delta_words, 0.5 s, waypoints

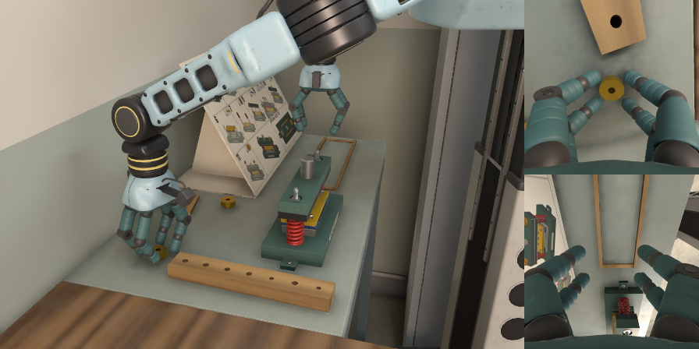R 120 337 1033, 0 100 0, 96 0 -29, 56, tips 18 -36 131, 19 36 131, -19 36 131, -19 -36 131. L -173 433 699, 0 100 0, -64 0 -77, 24, tips 19 20 131, 19 -20 131, -19 -20 131, -19 20 131. Base. Camera 1273, 0 40 92, 100 1 0

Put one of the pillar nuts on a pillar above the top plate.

R right 0 tipaway 0 open 1t500500500i500500500m500500500r500499500 L down 4 tipaway 0 close 11t500494500i500505500m500504500r500495500 B500501500
